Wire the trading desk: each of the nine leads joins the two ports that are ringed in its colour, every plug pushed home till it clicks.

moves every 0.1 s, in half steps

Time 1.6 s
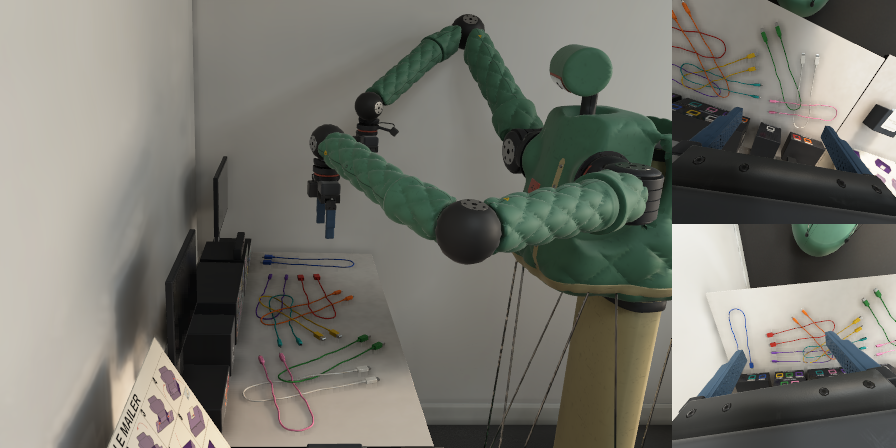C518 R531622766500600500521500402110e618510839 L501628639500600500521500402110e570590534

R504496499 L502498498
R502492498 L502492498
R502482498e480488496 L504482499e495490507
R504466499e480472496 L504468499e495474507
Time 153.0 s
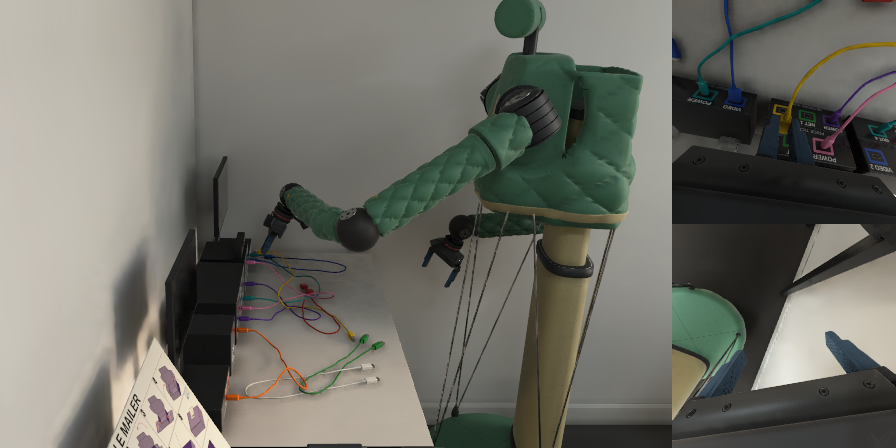C518 R602725811469593518439466571110e742656821 L449695775457590497507500400014e524634662

L500524498
L496552498
L494572497
L488570498500500500500e509520523
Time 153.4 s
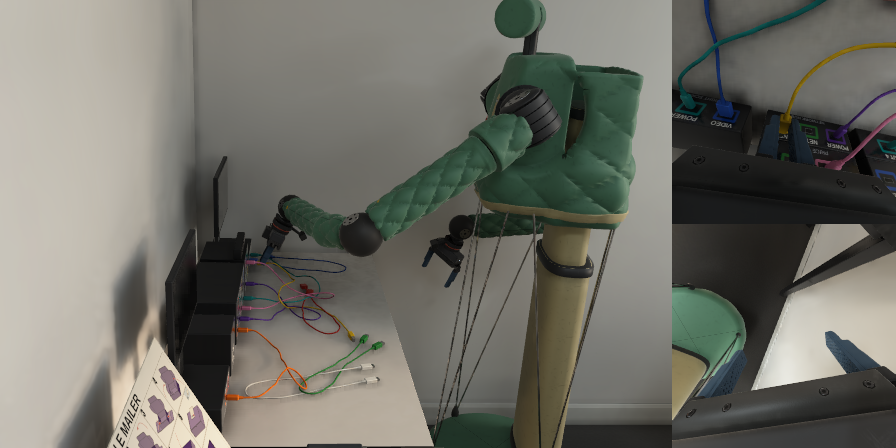C518 R602725811469593518439466571110e742656821 L448707775457590497507500400014e526638665

L482548498e501508522
L476522497
L478508497
L480500497
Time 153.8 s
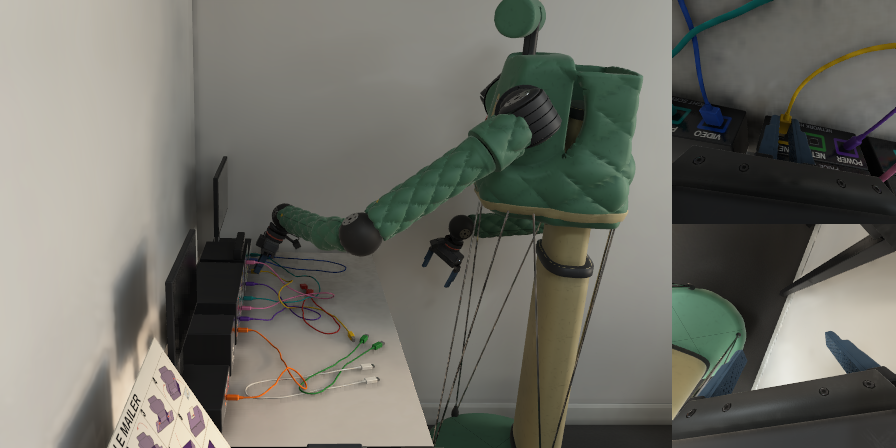C518 R602725811469593518439466571110e742656821 L443713775457590497507500400014e526639668

L480496497
L476496495
L476496495
L476496497
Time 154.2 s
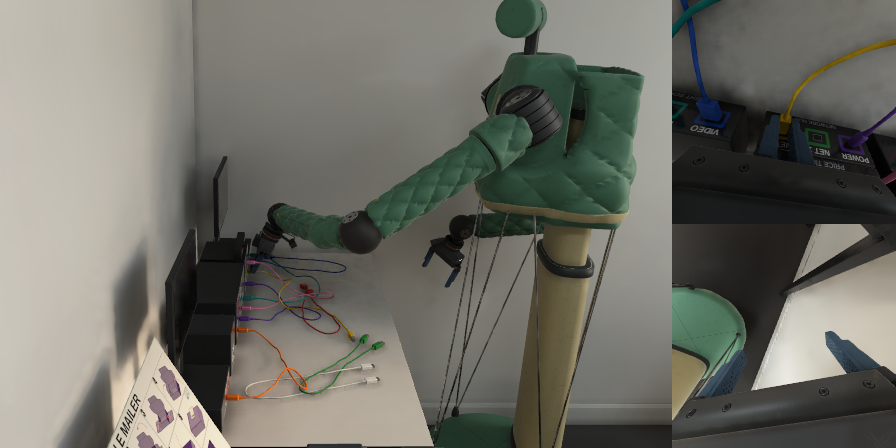C518 R602725811469593518439466571110e742656821 L440712774458591497507500400014e526638670

hold
hold
L492498497
L500498498
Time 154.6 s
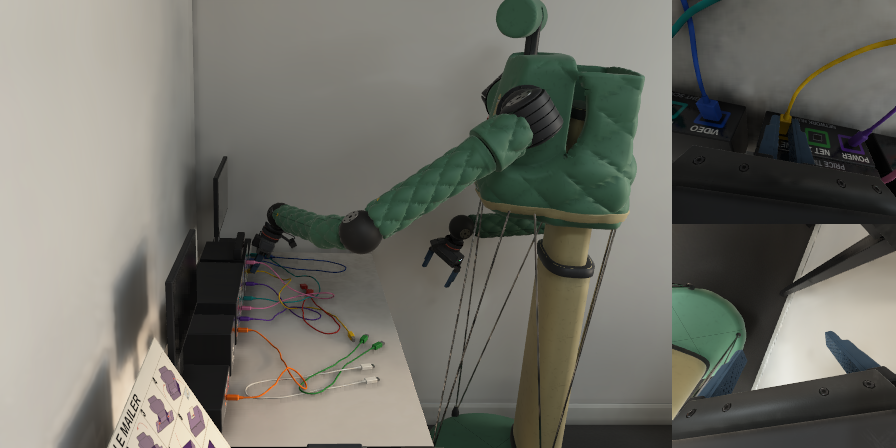C518 R602725811469593518439466571110e742657821 L440712774459591497507500400014e526638670

L502498498
hold
L502496498
hold
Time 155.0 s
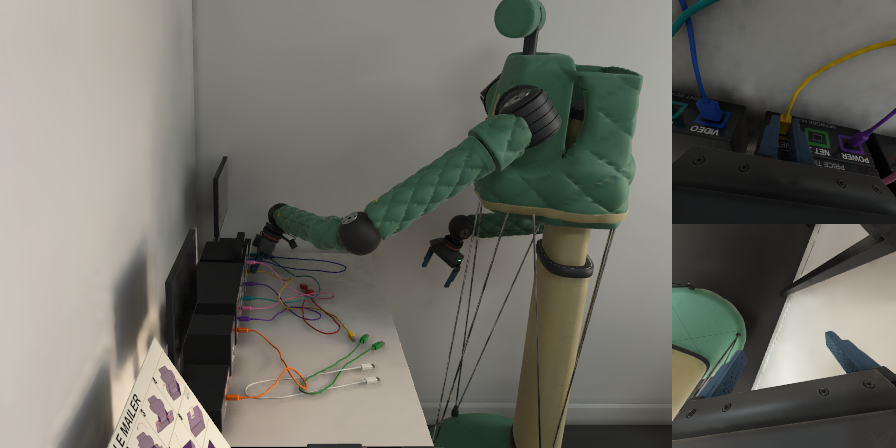C518 R602725811469593518439466571110e742656821 L440712774457590497507500400014e526638669

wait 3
L502494496
hold
hold
L502494496500498500523
hold
hold
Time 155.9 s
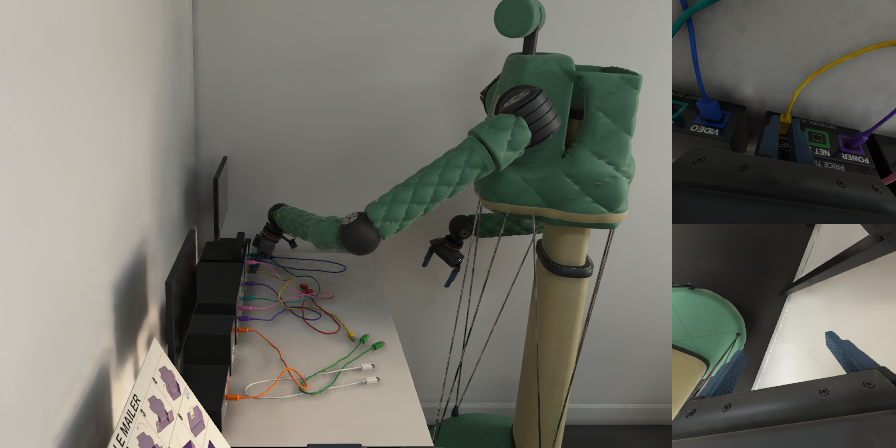C518 R602725811469593518439466572110e743656821 L440712774457590497507500400022e526638669

hold
hold
hold
L510484501e494492499
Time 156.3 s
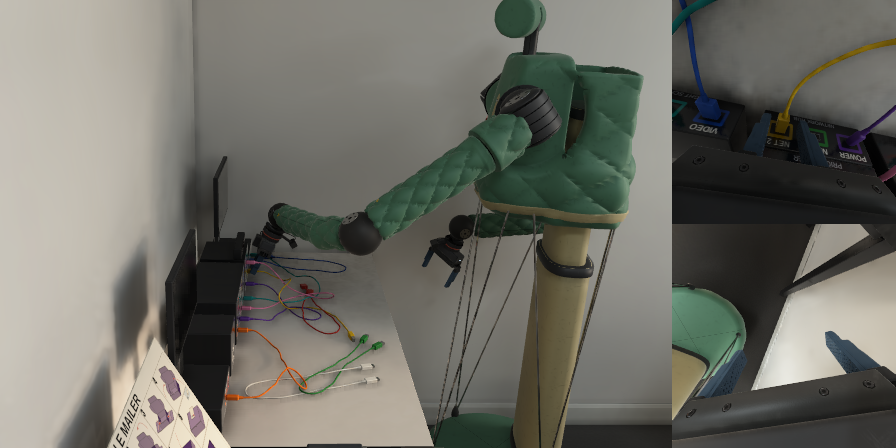C518 R602725811469593518439466571110e742656821 L440712774457590497507500400037e526638669

L524458501e492486487
L534428500e491482477
L540402501e489476472
L546394500500506500500e488470468
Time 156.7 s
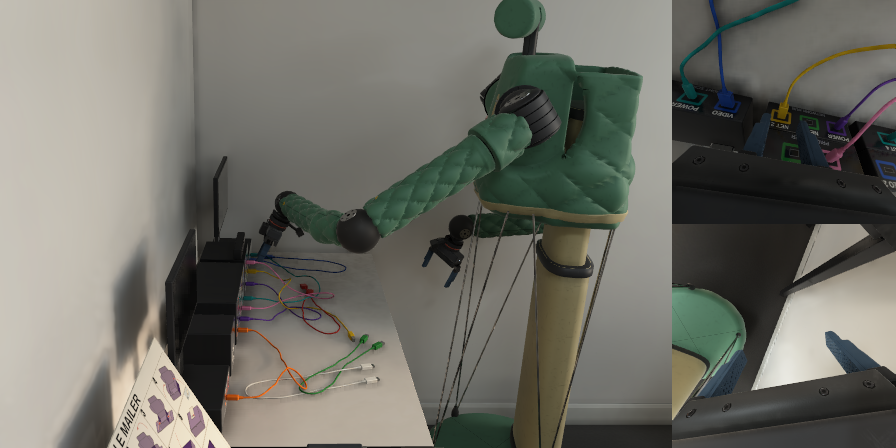C518 R602725811469593518439466571110e743656821 L445702774457590497507500400037e524634663

L553396497500516498500e491468459
L556426491499534496500e497470447
L559466481499554494500e505472432
L560496473499566494500e512474423
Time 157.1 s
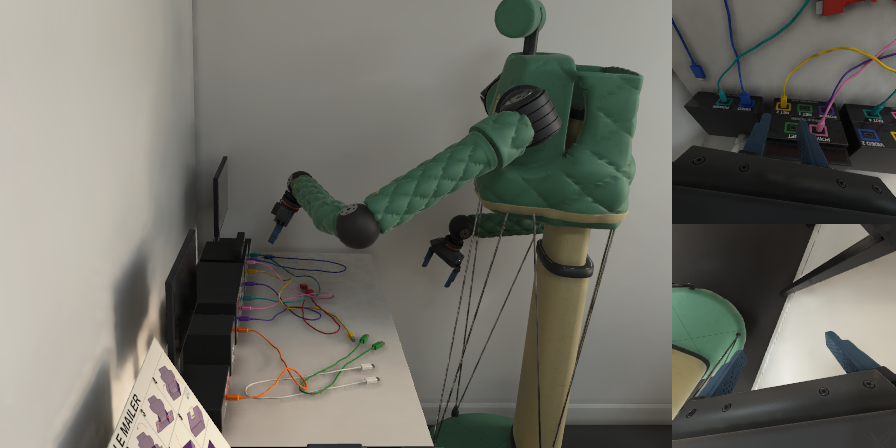C518 R602725811469593518439466571110e742656821 L458683772460591507483500401037e524628651

L560502471497570492500
L560500473497572492500
L562500474497572494500
L562502474495570493500
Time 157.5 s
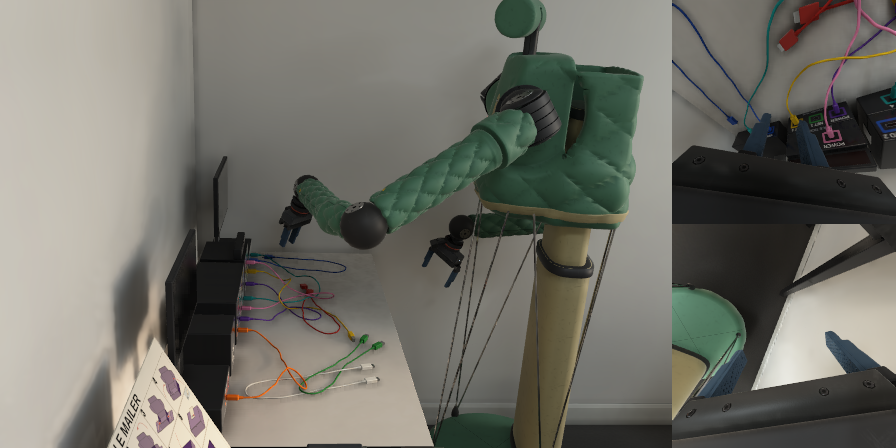C518 R602725811469593518439466571110e742656821 L471684767472593523436499423037e527622636

L562502474495572493500e504464454
L557512477495568495500e500468468
L551532480494558497500
L536556484496542498500
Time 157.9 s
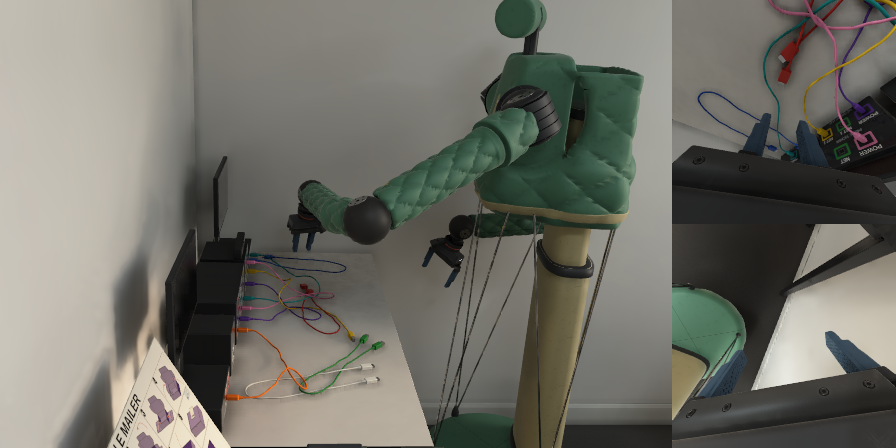C518 R602725811469593519439466571110e742656821 L483688761487595528408499462037e528616628

L517576492498520498500
L506582501
L504572502500500500500
L502548500
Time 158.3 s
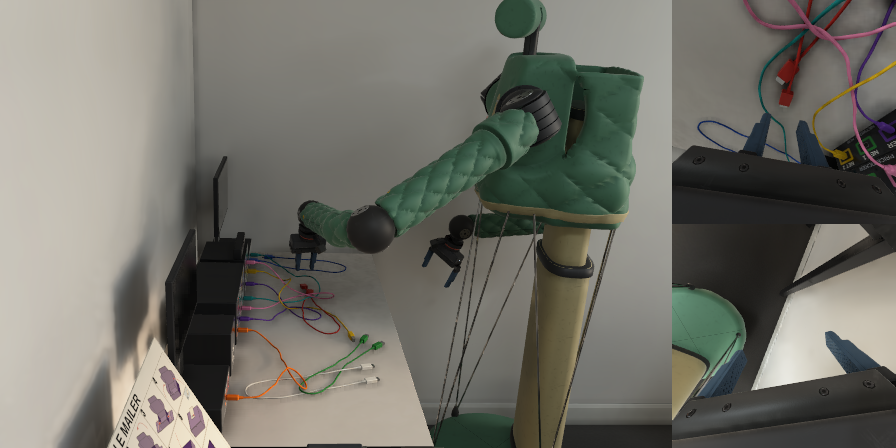C518 R602725811469593518439466571110e742656821 L485704760491595529404500471037e531623630

L502520500
hold
hold
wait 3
L502498502
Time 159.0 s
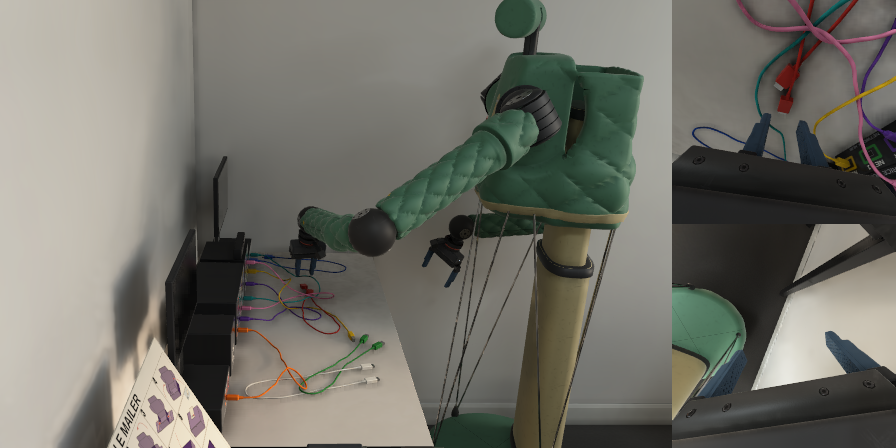C518 R602725811469593518439466571110e742656821 L485707760491595529404500470037e531624630

hold
L502498502
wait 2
L502520502e497504510
L502542502498502500500
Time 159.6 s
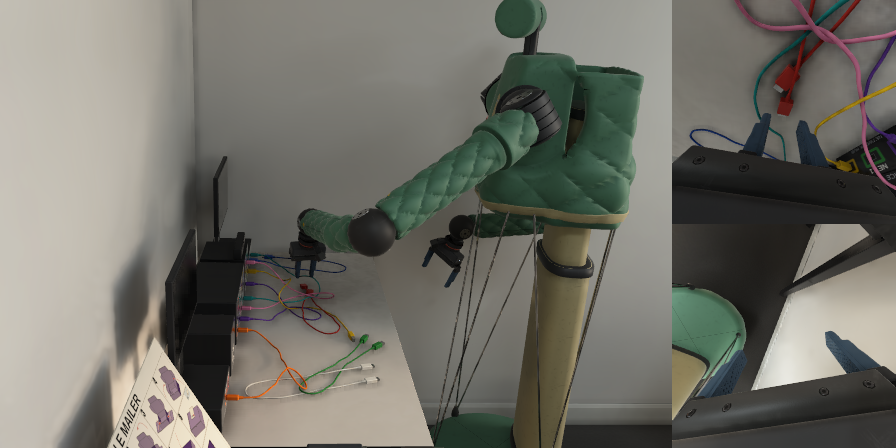C518 R602725811469593519439466571110e742656821 L485711760491595528404500471037e531624631

L502552502
L502544502500502500500
L504528501
hold
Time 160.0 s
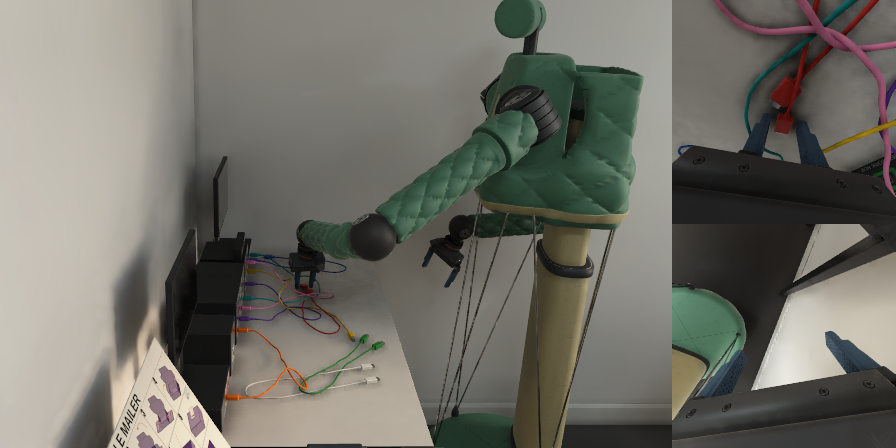C518 R602725811469593518439466571110e742656821 L485719761492596528404500472037e532628633

hold
hold
L502496500500500500463
hold
hold
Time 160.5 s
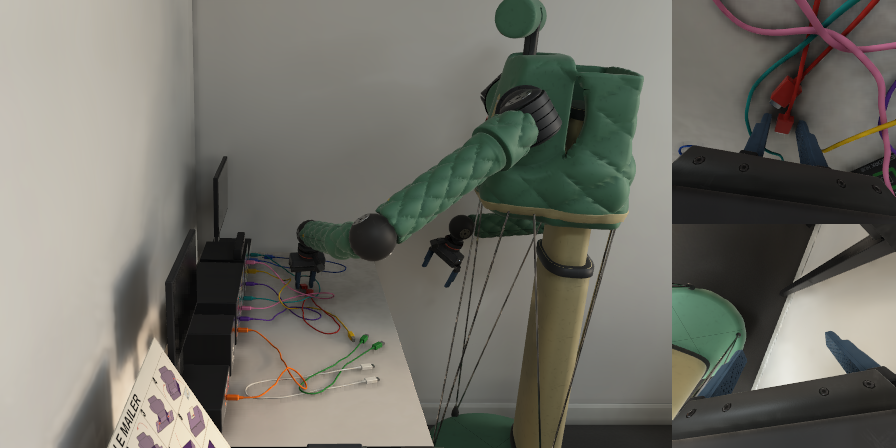C518 R602725811469593518439466571110e742656821 L485719761492596528404500472024e532628633

hold
hold
hold
L502492500
L502468500
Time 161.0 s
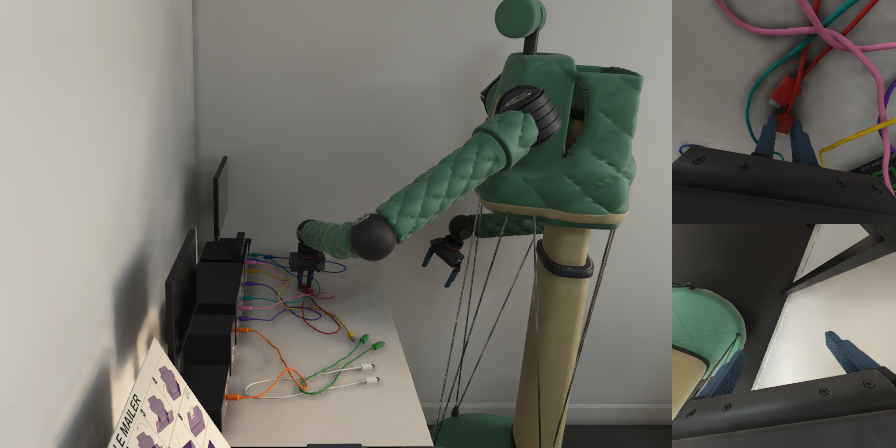C518 R602725811469593518439466571110e742656821 L485718761492596528404500472020e532628633

L502440502
L502420500
L502410500e483460488
L500402502500498500500e481456488
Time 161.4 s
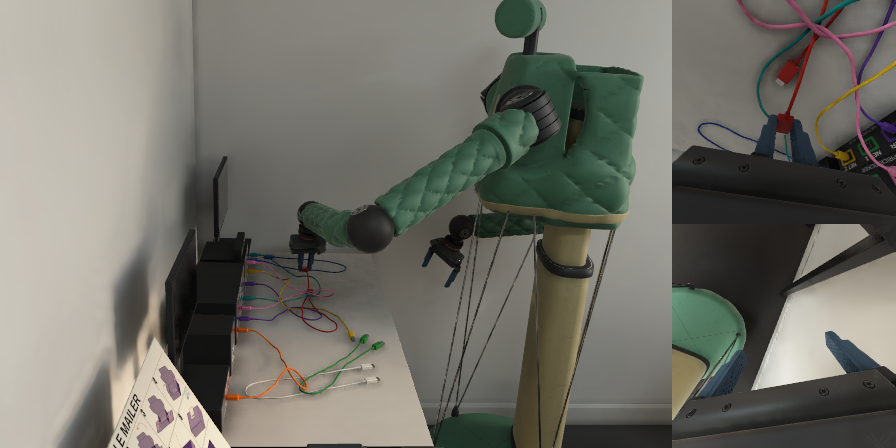C518 R602725811469593519439466571110e742656821 L485701761491595529404500472020e530622630

L499400504500492500500e485460488
L496394503504480502500e492468485
L491386507508466503500e494472485
L487380508509452505500e495480489
